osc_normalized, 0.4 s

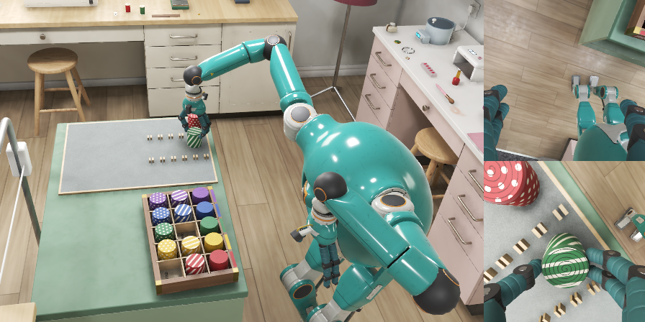R 317 -578 70, -1 2 -100, -61 79 2, 48, tips 0 -33 145, 12 32 146, -12 33 147. L 330 251 247, -1 -1 -100, 0 -100 1, 126, tips 0 75 145, 12 -74 147, -12 -74 147. Base. Camera 915 924 1242, -37 -68 -63, -90 43 6

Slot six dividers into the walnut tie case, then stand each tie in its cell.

[0.005, 0.014, 0.352, 0.000, 0.000, 0.000, 0.48, 0.000, 0.007, -0.004, 0.000, -0.011, -0.004, 0.000, -0.015, -0.004, 0.000, 0.000, 0.000, 0.000, 0.000, 0.000, -1.00, 0.000, 0.000, 0.000, 0.000, 0.000, 0.000, 0.000, 0.000, 0.000, 0.000, 0.000, 0.000]
